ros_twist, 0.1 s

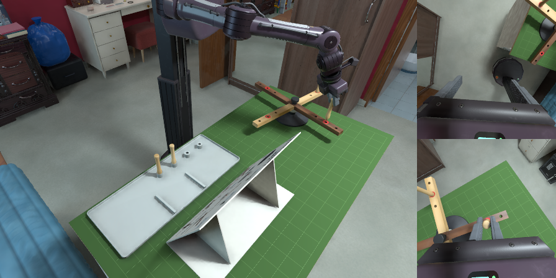R 711 -57 178, 28 33 -90, 76 -64 0, 17. L 338 406 360, 0 0 -100, 0 -100 0, 110. Base. Camera 711 -1063 761, -37 65 -67, 87 49 0

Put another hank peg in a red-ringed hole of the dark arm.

right_twist: {linear: {x: 0.003, y: -0.003, z: -0.022}, angular: {x: 0.00, y: 0.00, z: 0.00}}
right_gripper: {position: 0.000}
left_twist: {linear: {x: 0.000, y: 0.000, z: 0.000}, angular: {x: 0.00, y: 0.00, z: 0.00}}
left_gripper: {position: 0.110}
cmd_vel: {linear: {x: 0.000, y: 0.000}, angular: {z: 0.00}}
